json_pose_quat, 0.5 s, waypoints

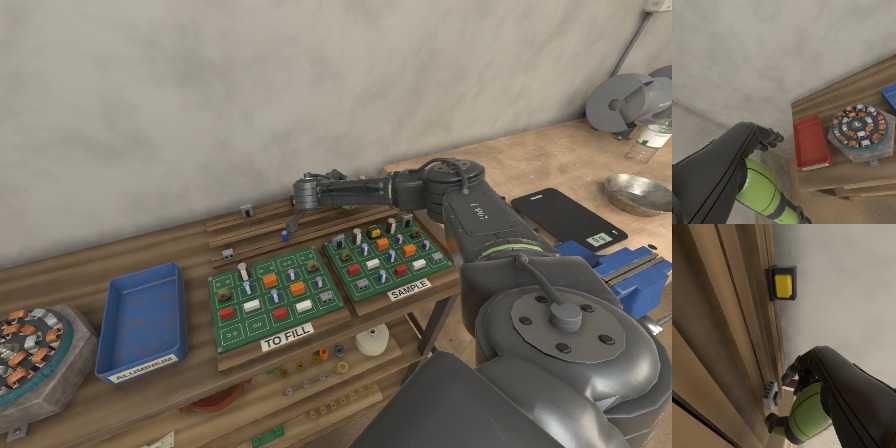R 555 -515 21, -24 -73 -64, 95 -33 2, 28, tips 15 17 124, 15 76 125, 6 43 74, -10 40 66, -22 39 60. L 461 371 330, 0 0 -100, -100 0 0, 96, tips 15 12 123, 21 -106 124, 4 -106 125, -13 -107 122, -28 -104 102. Base. Head -42 43. Camera 84 -55 545, 54 -48 -69, -66 -75 0
{"right": {"position": [0.555, -0.515, 0.021], "rotation": [0.253, 0.738, 0.522, -0.343], "gripper": 0.028, "thumb": [0.015, 0.017, 0.124], "index": [0.015, 0.076, 0.125], "middle": [0.006, 0.043, 0.074], "ring": [-0.010, 0.040, 0.066], "little": [-0.022, 0.039, 0.060]}, "left": {"position": [0.461, 0.371, 0.330], "rotation": [0.001, 0.707, -0.707, 0.000], "gripper": 0.096, "thumb": [0.015, 0.012, 0.123], "index": [0.021, -0.106, 0.124], "middle": [0.004, -0.106, 0.125], "ring": [-0.013, -0.107, 0.122], "little": [-0.028, -0.104, 0.102]}, "base": [0.000, 0.000, 0.000], "head": [-0.725, 0.756]}

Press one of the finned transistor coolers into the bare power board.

{"right": {"position": [0.556, -0.515, 0.009], "rotation": [0.254, 0.739, 0.521, -0.343]}, "left": {"position": [0.462, 0.371, 0.329]}}
